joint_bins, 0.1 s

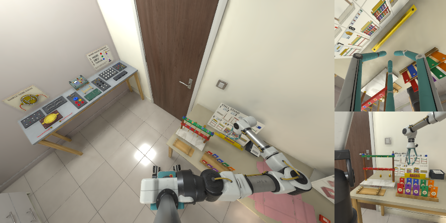R joints 70 94 -86 108 86 -74 -142, 385 -601 177, 0 0 -100, -92 38 0, 27, tips 0 -20 200, 17 10 200, -17 10 200. Torso joints 460. Base. Camera 45 -14 1191, 53 -1 -85, -3 -100 -1

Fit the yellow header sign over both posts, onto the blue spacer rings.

124 123 125 115 131 135 129 40 128 128 128 128 128 128 128 128 128 128 128 128 128
